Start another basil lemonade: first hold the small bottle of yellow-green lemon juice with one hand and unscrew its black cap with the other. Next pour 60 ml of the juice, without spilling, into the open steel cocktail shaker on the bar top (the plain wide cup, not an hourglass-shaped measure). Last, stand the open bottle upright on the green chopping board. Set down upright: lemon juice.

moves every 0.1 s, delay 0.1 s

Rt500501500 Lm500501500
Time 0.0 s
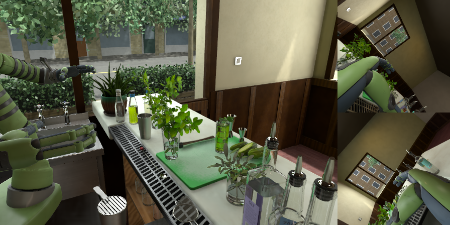C519 R445547364534502594594497466118t515472641i523610644m506610644e313520329 L401542507561499421421513439118t515527641i523390644m506390644e331521448

Rt500506502i500494500m500494500 L501502503t500496502i500505500m500505500
R500500501t500511502i500488500m500488500 L504505507499500501500
R499500502500502500500t500511504i500488500m500488500 L509510515498500501500i500505500m500505500
R499501503500503501500t500511501i500488500m500488500 L514516524497499502500t500497501i500501500m500501500
R498501504501505501500t500509499i500488500m500488500 L518521533497498503500t500492502i500504500m500502500
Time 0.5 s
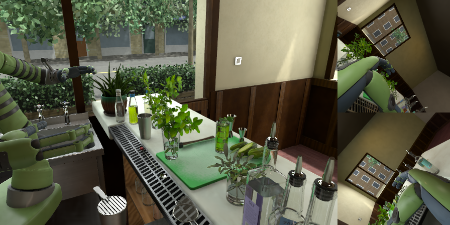C519 R445547364535502594594497465101t515482644i523599644m506599644e312520329 L402543509561499421421512439114t515523642i523395644m506395644e332520451

R498502504501506502500t500505498i500488500m500488500 L521524540498495504500t500498500i500502500m500502500e521488543
R497502505501508502500t500505500i500488500m500488500 L522525543499492504500t500496501i500504500m500503500e524490541
R496502506502510503500t500506501i500488500m500488500 L521524544500489504500t500503499i500499500m500501500e524492535
R496502506502510504500i500495500m500495500 L519523543500487504500i500499500
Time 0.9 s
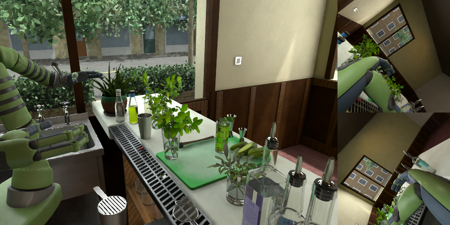C519 R445548365541501591591499459079t515490646i523583644m506584644e309520330 L409551521564499423424507436106t515519643i523398644m506397644e338517465

R495502506503510505500t500507499i500495500m500495500 L517521542501484504500i500499500
R496502506503510506500t500507501 L516519540501482505500
R496502505503510506500t500510502m500497500 L516518537501480505500
R497502505503510506500t500505501i500496499m500498499 L515517534500479505500
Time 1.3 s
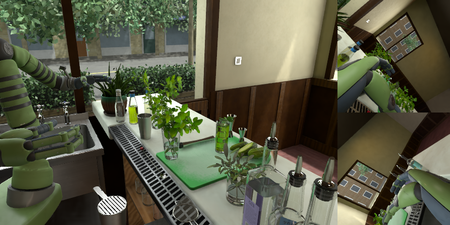C519 R444548367551501586586505449062t515499645i523575644m506576644e303520332 L416559537576503435435504424108t515521643i523398644m506398644e344515473

R497502504503509506500t500513502i499490498m500494499 L515516531499479506500
R498501505503508507500t500503500i500501500m500500501 L514515528499478506500e508499488
R499501505503508507500t500506501i500499500m500499500 L515513525498478507500e508500483
R499500505503508508500t500497499i501506501m500503500 L514512521498478507500
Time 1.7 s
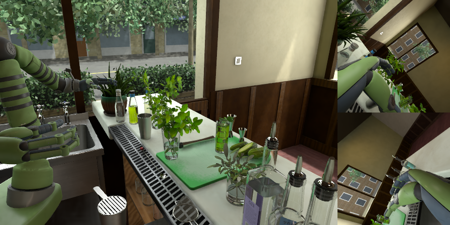C519 R443549368560502580579513440045t515510647i523569643m506572643e299520335 L422565549589508455455500411108t515521643i523398644m506398644e346515472

R499501505503507508500 L514511518497479507500
R500501505504507508500 L513510516497480508500
R500501506504506508500i500501500 L513510514496480508500
R501501506503506509500 L512510512495480509500
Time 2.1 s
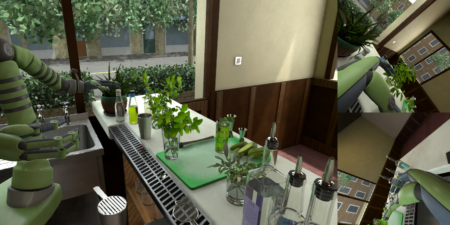C519 R444550370567505574571524433051t515508646i523574644m506574643e296520339 L428569558597516481481494402108t515521643i523398644m506398644e349515464

R501501506503506509500 L512510510494479509500
R502502506503505509500 L512509508494480510500
R503502507503505509500 L511509506494481510500
R503502507503505509500 L511508505493482510500
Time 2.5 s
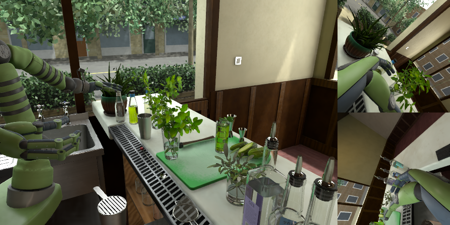C519 R444550371571509570564532430052t515508646i523575644m506575643e295520342 L431573562597524500503487401108t515521643i523398644m506398644e350515457

R504502507503505509500 L509508504493482511500
R504503508503504509500e507498499 L508508504493482511500
R504504508503503509500e509498494 L507508503494483512500
R505504508503503509500e511498491 L506507503495483513500
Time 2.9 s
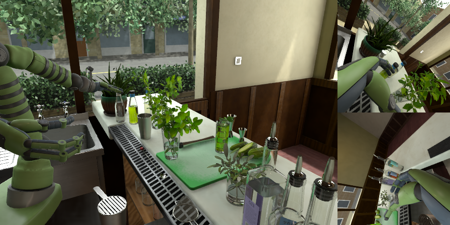C519 R446552374574515566556541428052t515508646i523575644m506575643e297519345 L434577565592536517525481405108t515521643i523398644m506398644e352516452

R505503508503503509500e512498491 L504506503495483514500
R505503509503503509500e513498492 L502507504496483514500
R506504509502503509500e514498493 L501509505496484515500
R507505509502503509500e516498493 L501509506498484516500
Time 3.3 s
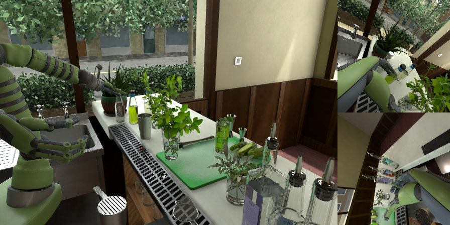C519 R447553376574520564549550428052t515508646i523575644m506575643e300518342 L435580567580551531546481413108t515521643i523398644m506398644e347516456

R507505509502503509500 L501509507499484516500
R507505509503503509500 L500510508501485515500
R507505509503502509500 L501511509503486514500
R507505509502502509500 L502512510505487513500
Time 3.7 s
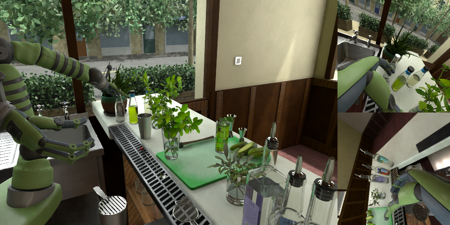C519 R450556379574526562541556428052t515508646i523575644m506575643e306518339 L435584570563565544564489424108t515521643i523398644m506398644e354515461

R507505509502502508500 L503513512507488513500
R507504509502502508500 L505515514509488512500
R507504509502502508500 L507517516512489512500
R507504510502502508500 L509517516513490510500
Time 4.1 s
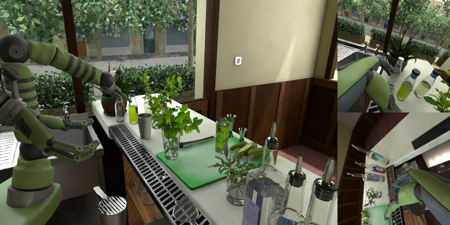C519 R452558382572532561533562429052t515508646i523575644m506575643e313517336 L435589574545569557575505434108t515521643i523398644m506398644e365514467

R507505510502502508500 L509516515513491509500
R507506510502501508500 L508513513512493506500
R508505510502501508500 L506509510509496504500
R508505510502501507500 L503505506506498502500
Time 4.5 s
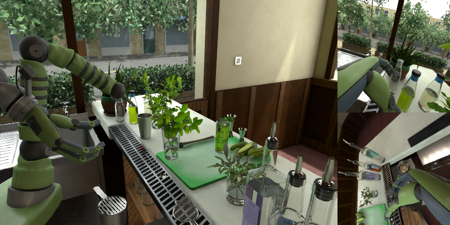C519 R455560386570538560525566429052t515508646i523575644m506575643e321518333 L437594580530564571580523445108t515521643i523398644m506398644e375515481

R508505509502502507500
R507505509502502507500
R507505510502502508500e531506490
R507505510502502508500
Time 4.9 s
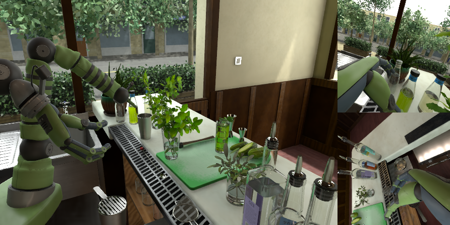C519 R458562389568542560518570430052t515508646i523575644m506575643e331519330 L438596582527561574581527448108t515521643i523398644m506398644e377516487

R507505509502502507500
R506503507502502505500
R503502506501501504500
hold
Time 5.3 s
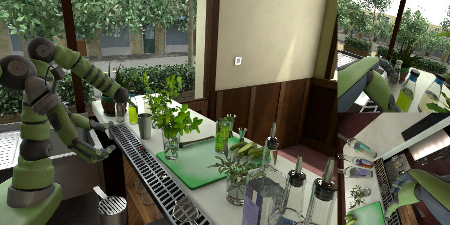C519 R461564392566547559510572432052t515508646i523575644m506575643e340521327 L438596582527561574581527448108t515521643i523398644m506398644e377516486

hold
R499499500
hold
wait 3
R498498499
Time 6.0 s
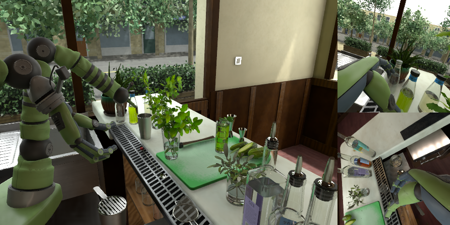C519 R461565393565548559508573432052t515508646i523575644m506575643e342521327 L438596582527561574581527448108t515521643i523398644m506398644e377516486

R497498499 L498498499
hold
hold
hold
hold
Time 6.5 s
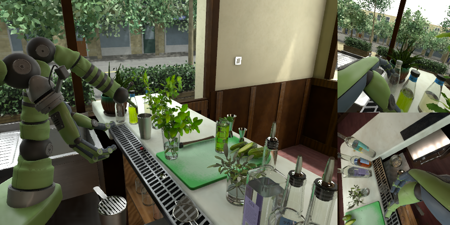C519 R461564393565548559508573432052t515508646i523575644m506575643e342521327 L438595582527561574581527448108t515521643i523398644m506398644e377516486

L499501502
L500504505
L503509511500501499500
L505514516500502499500
L507518519500503499500
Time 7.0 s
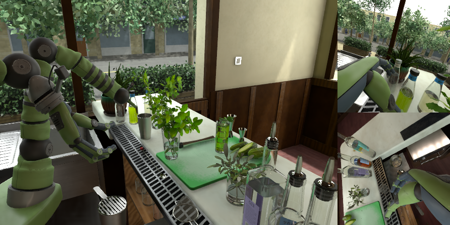C519 R461564393565548559508573432052t515508646i523575644m506575643e342521327 L439598585528561574581527447108t515521643i523398644m506398644e378517491

L507519520
L508520520500502500500
L508521519
L508520518
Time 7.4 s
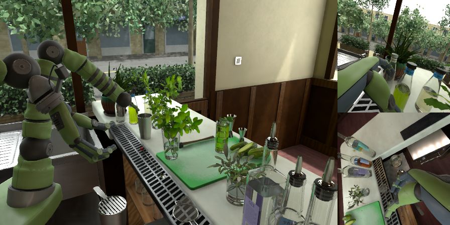C519 R461564393565548559508573432052t515508646i523575644m506575643e342521327 L442604591530561573579527445108t515521643i523398644m506398644e379519501

L508519516
L507517514
L506516513
L505514512
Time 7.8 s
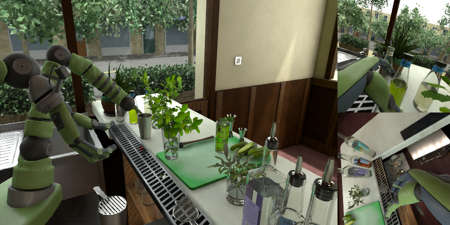C519 R461564393565548559508573432052t515508646i523575644m506575643e342521327 L445611597530561573579527445108t515521643i523398644m506398644e380525514

L505513511
L503509508
L502506505e500509515
R498499499501500500500
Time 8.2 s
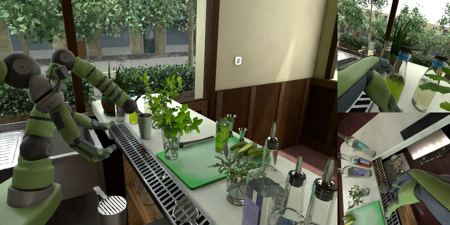C519 R461564393565548559508573432052t515508646i523575644m506575643e342521327 L447615600530561573579527445108t515521643i523398644m506398644e381529523

L499500501
hold
Lt500497500i500503500m500502500
Lt500495501
Lt500498500i500502500
hold
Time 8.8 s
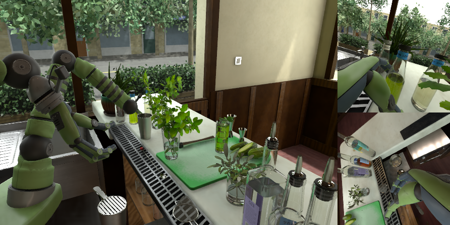C519 R461564393565548559508573432052t515508646i523575644m506575643e342521327 L447616601530561573579527445102t515517643i523400644m506399644e381530525

Lt500499499i500502500m500503500
Lt500498500i500503500m500501500
Lt500491502i500508500m500504500
Lt499500500i500501500m500501500
L498499500t499501501i500501500m500502500
Lt500502501m500502500
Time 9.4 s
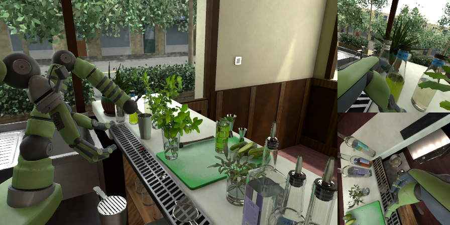C519 R461564393565548559508573432052t515508646i523575644m506575643e342521327 L447616601530561573579527445093t515512644i523406644m506403644e381530525

L497499500t500496501i500505500m500503500
L496499501t500499500i500502500
L496498501t500496500i500504500m500505500
L496498501t500496501m500501500
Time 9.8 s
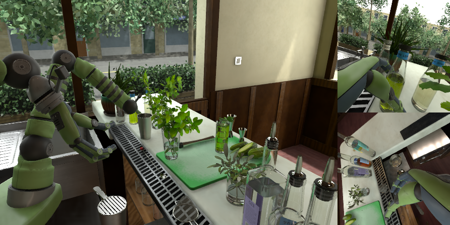C519 R461564393565548559508573432052t515508646i523575644m506575643e342521327 L447616601530561573579527445092t515513645i523408644m506405644e381530525

L496498501t500487502i500508500m500503500
L495499501t500499498i500502500m500502500
L496499501t500500497i500501500m500505500
Lt500502498i500499500
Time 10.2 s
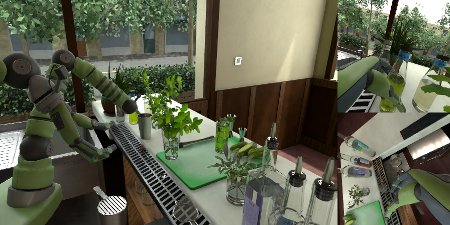C519 R461564393565548559508573432052t515508646i523575644m506575643e342521327 L446616602530561573579527445080t515506646i523413644m506409644e380530524

Lt500498500
Lt500495502i500505500m500502500
Lt500485504i499512499m500505499
Lt500497500i500504500m500505500
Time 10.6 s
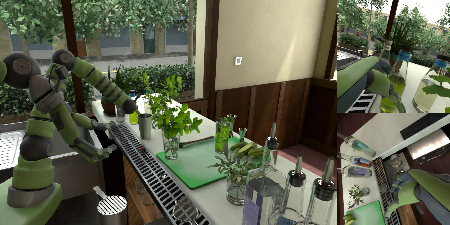C519 R461564393565548559508573432052t515508646i523575644m506575643e342521327 L445616602530561573579527445078t515506644i523414644m506413644e380530524

Lt500499499i500498500m500505500
Lt500504498m500504500
Lm500505500
Lt500494502i500504500m500501500
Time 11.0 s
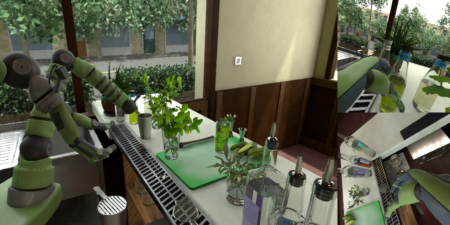C519 R461564393565548559508573432052t515508646i523575644m506575643e342521327 L445616602530561573579527445070t515502645i523416644m506419643e380530524

Lt501480504i499513499m500505499
Lt501468504i499520497m500508498
Lt501468502i499520496m500511497
Lt501470501i498523495m500513497
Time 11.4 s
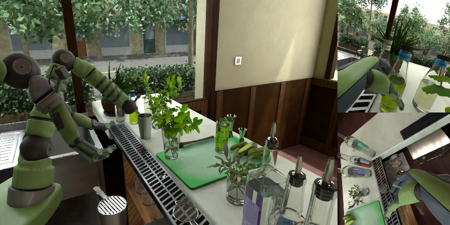C519 R461564393565548559508573432052t515508646i523575644m506575643e342521327 L445616602530561573579527445061t515495647i523418644m506420644e380530524

Lm500514497
Lt502472501
hold
hold
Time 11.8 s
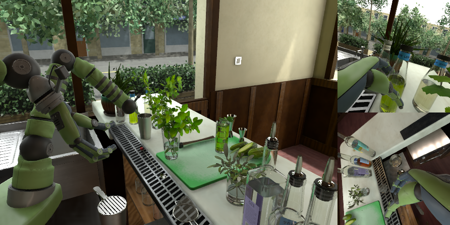C519 R461564393565548559508573432052t515508646i523575644m506575643e342521327 L445616602530561573579527445060t514494647i523418644m506419644e380530524

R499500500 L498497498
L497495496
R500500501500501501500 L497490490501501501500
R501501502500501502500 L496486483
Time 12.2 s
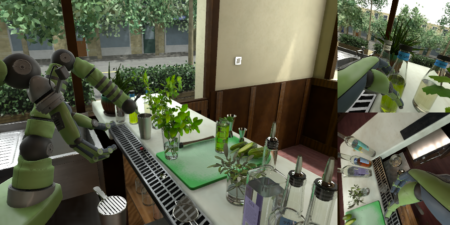C519 R461565393565548559508573432052t515508646i523575644m506575643e342521327 L445616602530561573579527445060t514494647i523418644m506420644e380529523

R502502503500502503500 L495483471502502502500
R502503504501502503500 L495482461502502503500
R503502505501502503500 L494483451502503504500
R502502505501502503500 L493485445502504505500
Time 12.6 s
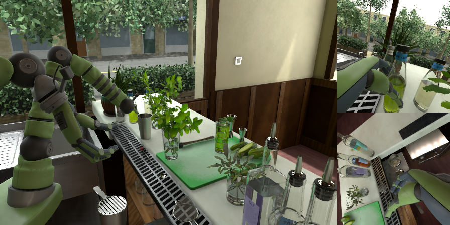C519 R462565395564550558505574432052t515508646i523575644m506575643e345522327 L444611594530561574577530444058t513493647i523418644m506421644e380525515

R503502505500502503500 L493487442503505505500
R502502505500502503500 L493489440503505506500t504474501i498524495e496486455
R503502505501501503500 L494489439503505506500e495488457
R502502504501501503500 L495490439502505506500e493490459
